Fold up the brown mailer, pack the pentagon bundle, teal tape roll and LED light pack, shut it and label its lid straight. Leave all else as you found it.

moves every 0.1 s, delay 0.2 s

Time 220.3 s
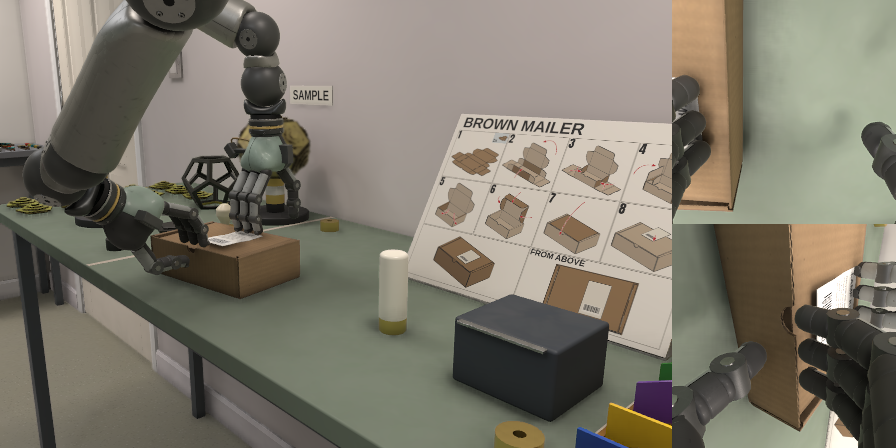C514 R445567474550557565535418545019t500480645i523516647m500517647r477516647e467480386 L472564512502600502560497580099t500560645i523441647m500443647r477444647e407452509

R505513505498500501500m500492499r500492499e498509495 Lr500498500
Rm500489498r500489498 Lm500501500
R506511506m500487498r500487498 Li500503501
Rm500485498r500485498 Lm500499500
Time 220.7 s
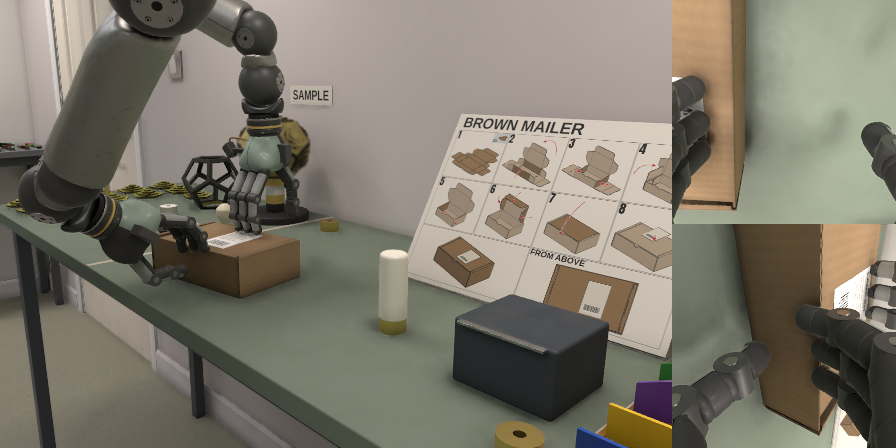C514 R444569473552555566534417543026t500482645i523516647m500525648r477525648e465481389 L472564512503600503560496580096t500560645i523445647m500445647r477443647e407453509

R505510505m500484497r500484497 L501503502i500502501m500499500
R505507505m500482497r500483497 L499503499502501498500i500502500m500499500
R504503504m500482497r500482497 L497502497503501498500m500498500
R503501503m500482496r500482496 L495502494503501498500i500501500
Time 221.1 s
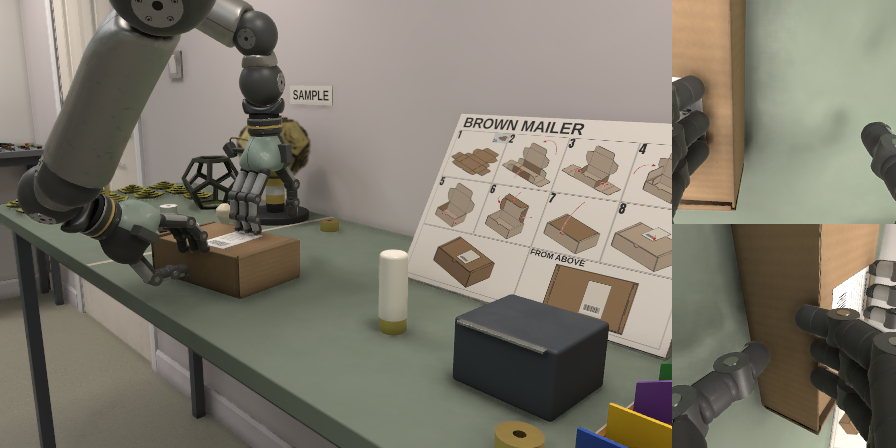C514 R444569474552555566534416543025t500482645i523516647m500524647r477524648e465481389 L472564512502600503560496580097t500560645i523444647m500445647r477442647e408453509

R502501502m500484496 L493502491502501498500i500499500m500497500
R502502501i500502500m500485496r500486496 L490502488502501497500i500497500m500496500
L488502486i500496500m500495500
Ri500505502 L488502486502500498500i500495500
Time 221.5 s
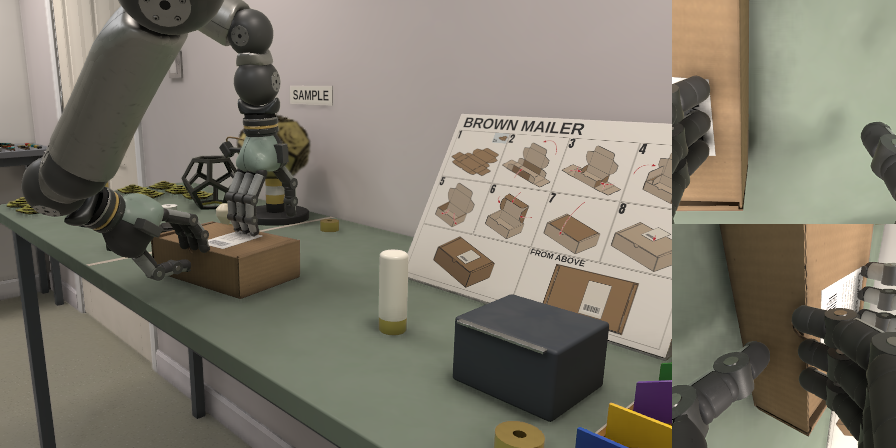C514 R445568475552556565534417544017t500482645i523514646m500516647r477516647e466481388 L471563510504600506561493579096t500560645i523447647m500445647r477442647e406451512

Rm500489497r500490497 L489502486503500498500i500494500m500495499
Ri500506502m500490497r500491497 L488502485i500494500e497497503
Ri500507502 L487502484502500499500m500489499
Ri500507502 L488502486502500498500m500494499
